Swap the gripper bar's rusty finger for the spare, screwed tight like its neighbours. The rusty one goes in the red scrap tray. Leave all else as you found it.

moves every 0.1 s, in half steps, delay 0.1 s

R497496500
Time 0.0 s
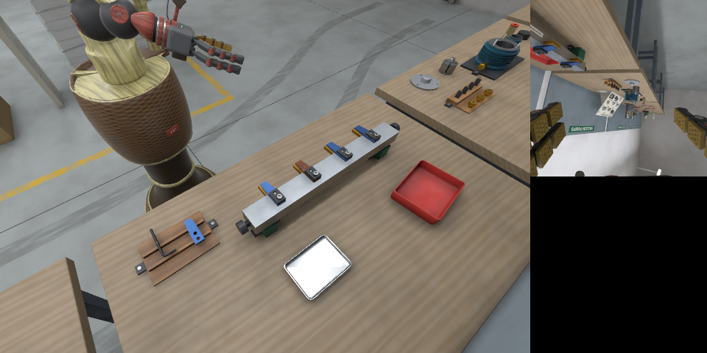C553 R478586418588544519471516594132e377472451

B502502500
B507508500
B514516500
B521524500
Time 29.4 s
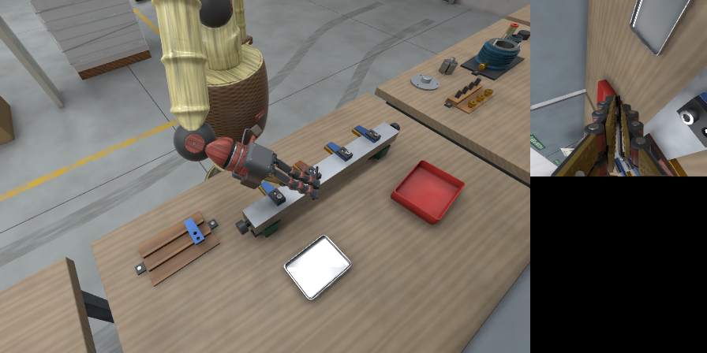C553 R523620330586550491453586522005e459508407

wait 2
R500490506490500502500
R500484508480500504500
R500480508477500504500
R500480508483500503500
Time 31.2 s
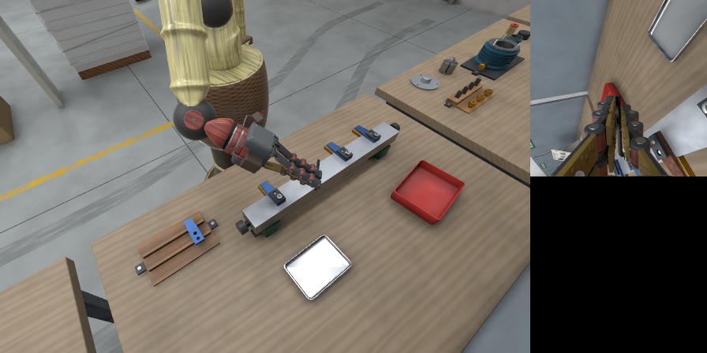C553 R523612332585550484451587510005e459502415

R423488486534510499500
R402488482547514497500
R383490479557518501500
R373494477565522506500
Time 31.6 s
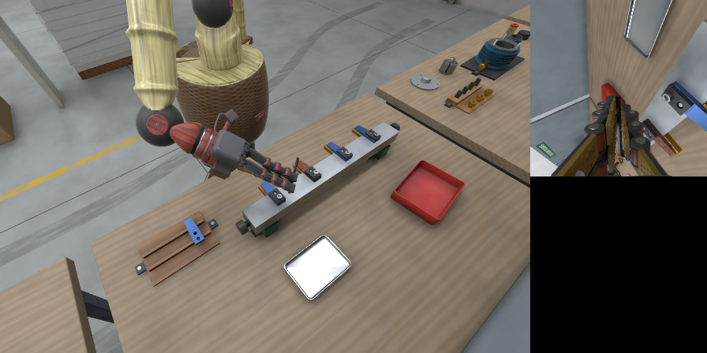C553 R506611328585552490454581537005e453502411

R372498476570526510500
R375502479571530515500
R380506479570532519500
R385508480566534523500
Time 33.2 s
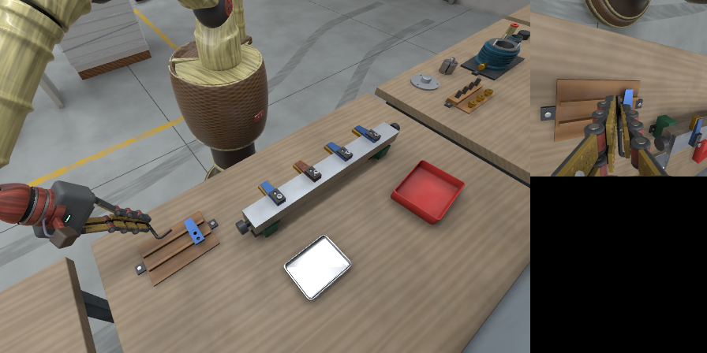C553 R424628314546584528558448562005e423527387

R494520503512518517500
R500504503
hold
hold
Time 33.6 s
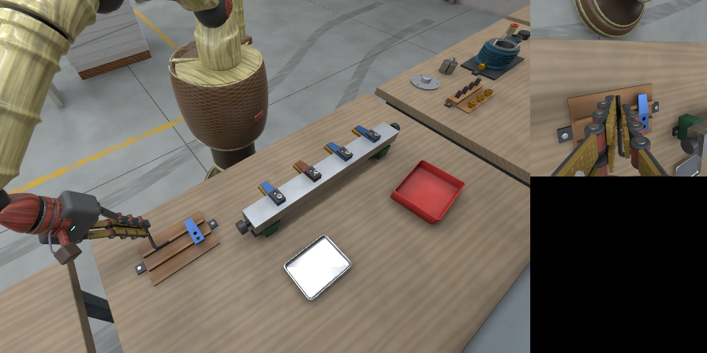C553 R422632313540586530570449551005e424531385

R500514503
R499532501499500499500
R500548503
R499550501
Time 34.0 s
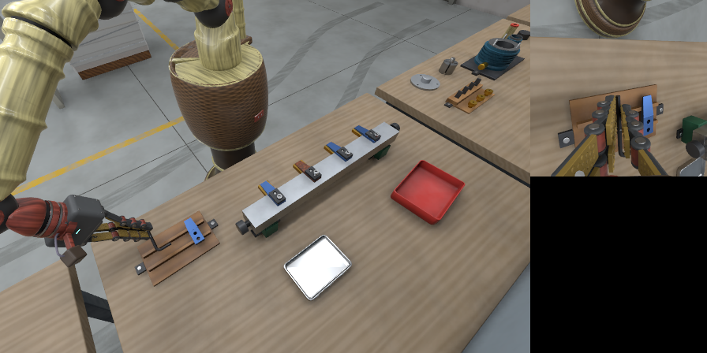C553 R422637313541586530569449551005e424533384

R502542504
R502526504
R499516504
R499514504
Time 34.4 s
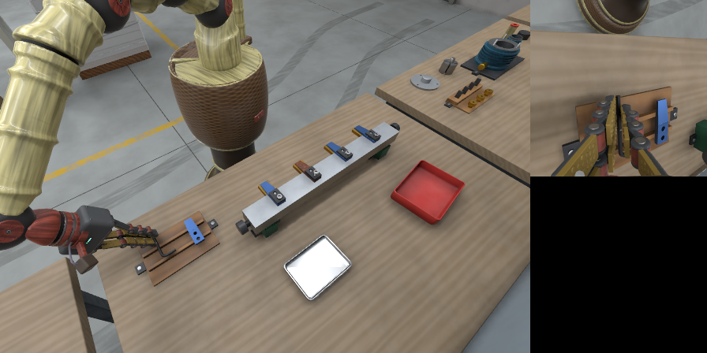C553 R422646313541586530569449551005e423538382

hold
R500498503500500500511
hold
hold
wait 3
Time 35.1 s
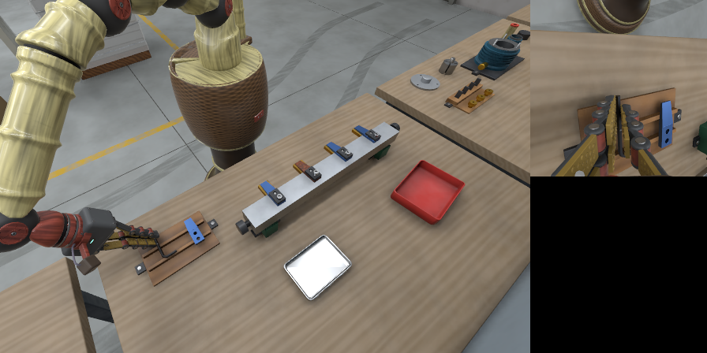C553 R422647313541586530569449551005e423540382

hold
hold
hold
hold
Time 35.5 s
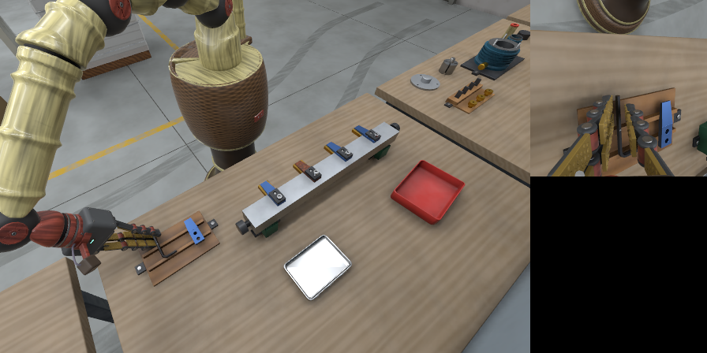C553 R422647313541586530569449551016e423540382

hold
hold
R491480497499500501527
R488462492494496500500
R500440494480480501500
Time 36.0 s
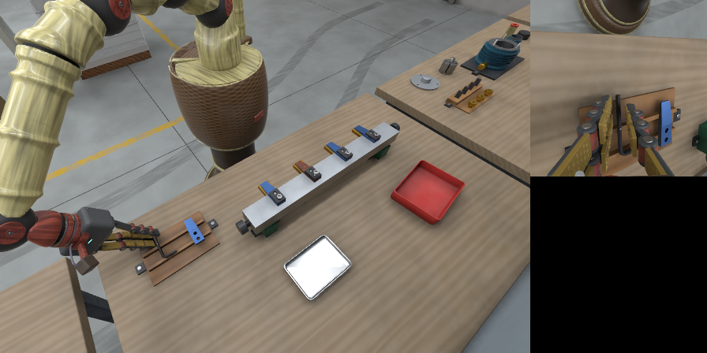C553 R421645312541586530570450551017e423539382

R520432508463462501500
R546430518453450503500
R562438525449444505500
R573448527451440506500
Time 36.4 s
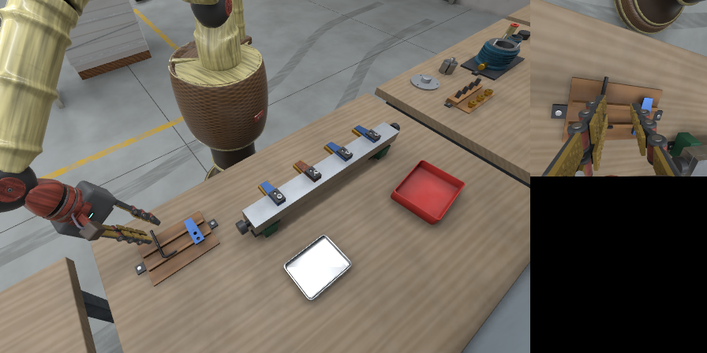C553 R426634313534592518555465576031e429521390

R579452530452436507500
R585456532456432509500
R590458535459432511500
R596460538464430513500
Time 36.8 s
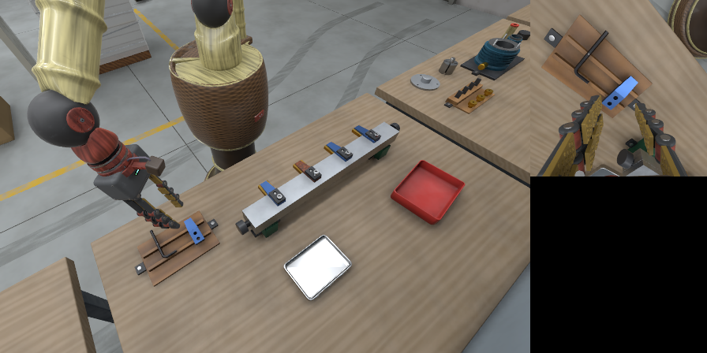C553 R442625318524597498514499599044e441499406

R599462540467428515500
R602464540469428515500
R605468543474426516500
R606470544478424518500
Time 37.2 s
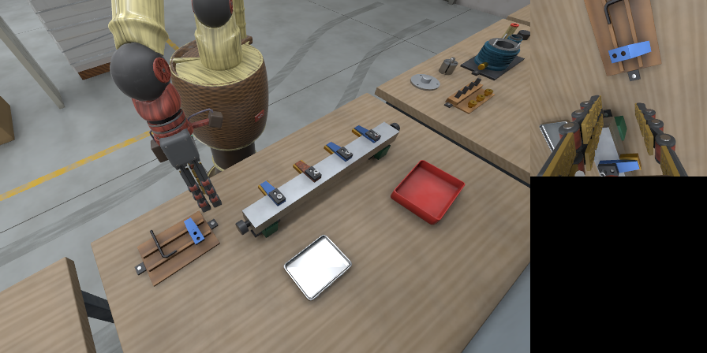C553 R467617327517597482456524587044e454488422

R606474544481424520500
R606476544487424520500
R608480546492424520500
R606482544495422520500
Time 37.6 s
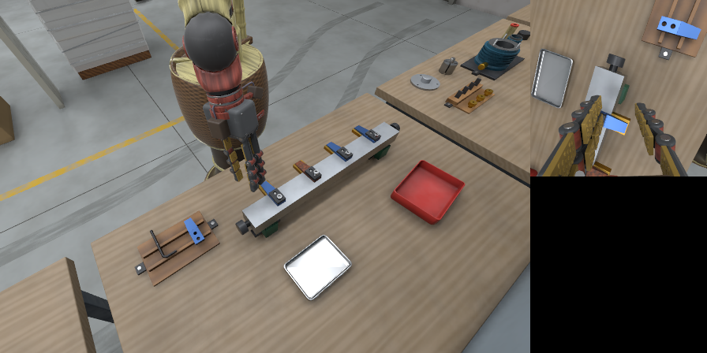C553 R487612334513597478418523552044e463483432

R603488545501422520500
R600494542505422518500
R596500541508422518500
R589510539513424518500
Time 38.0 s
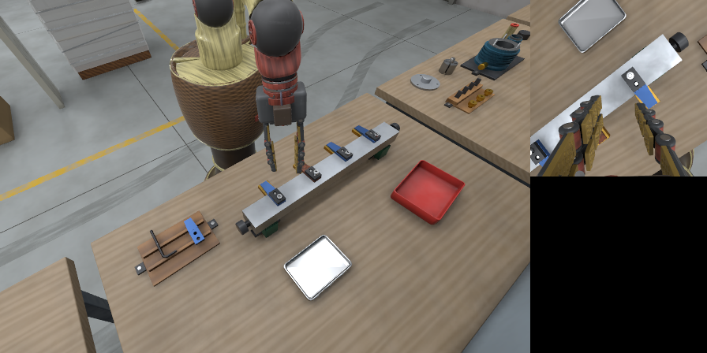C553 R509610343509598484400508498044e473482434

R582518535516426515500
R558528526516440512500
R533530517512458508500
R510520510506478503500
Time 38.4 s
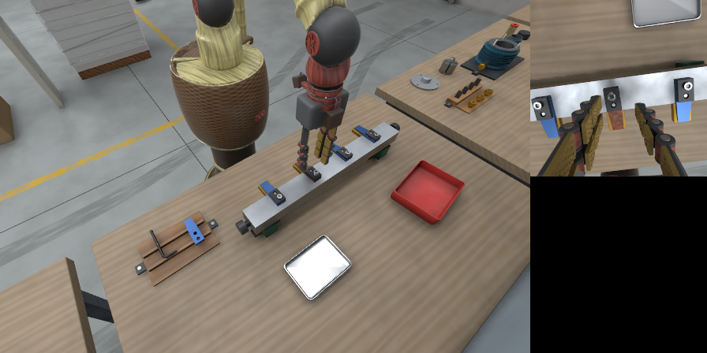C553 R527616349500600498416499446044e484487428

hold
hold
R500496503500500500500
hold
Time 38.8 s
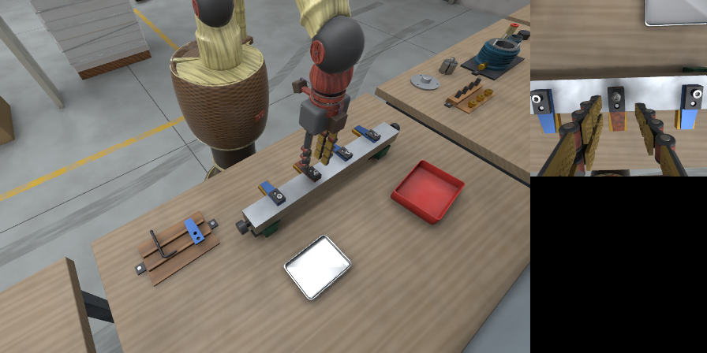C553 R527617350500600500420500440044e485489427

hold
R500496503
hold
hold
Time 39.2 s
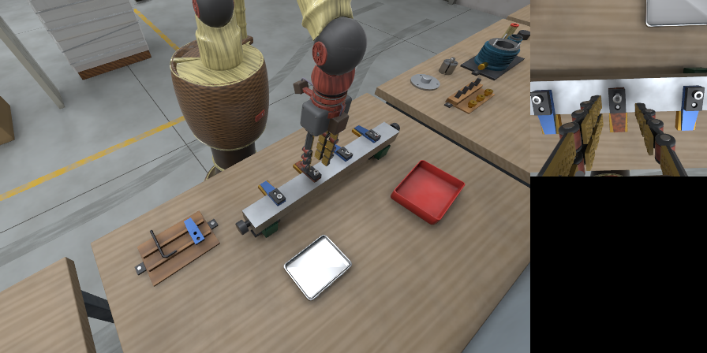C553 R528618350500600500420500440044e486490426

R497494503
hold
hold
hold
R500512503500500500492
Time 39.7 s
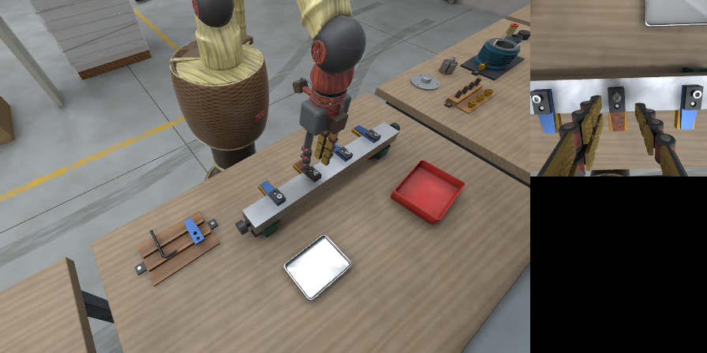C553 R528617350500600500420500440044e486489426

R503526503
R503532503500502500500
R501526501
R500520503
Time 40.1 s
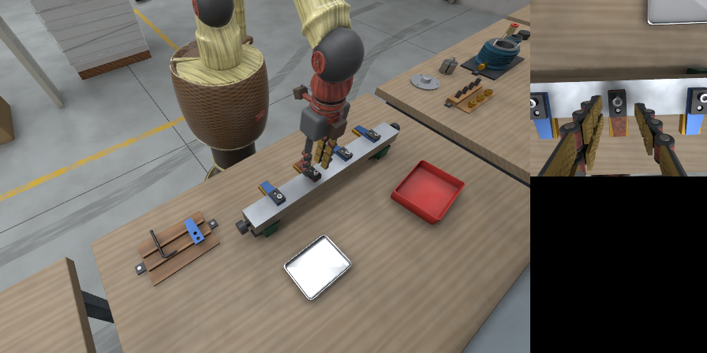C553 R528621350500600500420500440042e487492424

R499514504
R500506503
hold
hold
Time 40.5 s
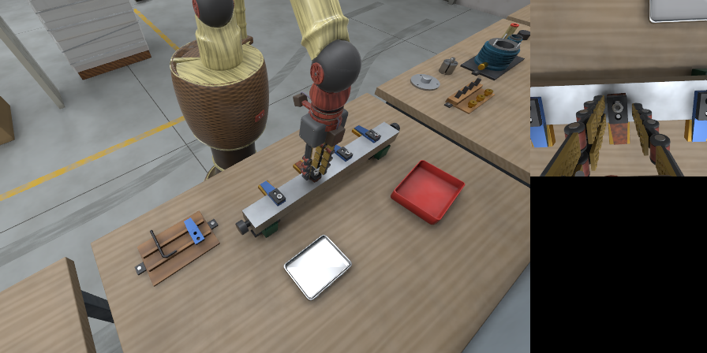C553 R528626350500600500419500441036e488493423

R497498503499500499481
hold
R499496504500500500500
hold
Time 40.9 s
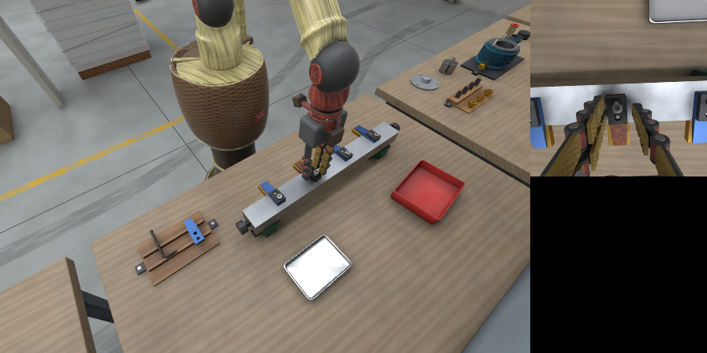C553 R528626350500600500419500441035e487493423

hold
hold
hold
hold
